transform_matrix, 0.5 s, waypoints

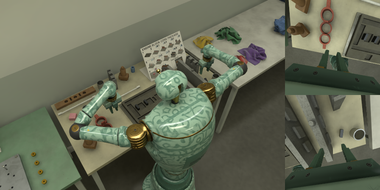R 368 -587 973, -1 -1 -100, -12 -99 1, 56. L 390 207 1068, 1 0 -100, 0 -100 0, 24. Base. Camera -459 514 2221, 56 -34 -76, -57 -82 -4
right matrix: 0.993 -0.119 -0.007 0.368 -0.119 -0.993 -0.006 -0.587 -0.006 0.006 -1.000 0.973; gripper: 0.056
left matrix: 1.000 -0.003 0.011 0.390 -0.003 -1.000 0.000 0.207 0.011 0.000 -1.000 1.068; gripper: 0.024
base: 0.000 0.000 0.000

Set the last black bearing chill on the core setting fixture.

right matrix: 0.915 -0.404 -0.002 0.372 -0.404 -0.915 -0.011 -0.646 0.002 0.011 -1.000 0.862
left matrix: 1.000 -0.003 0.001 0.349 -0.003 -1.000 0.005 0.328 0.001 -0.005 -1.000 1.113
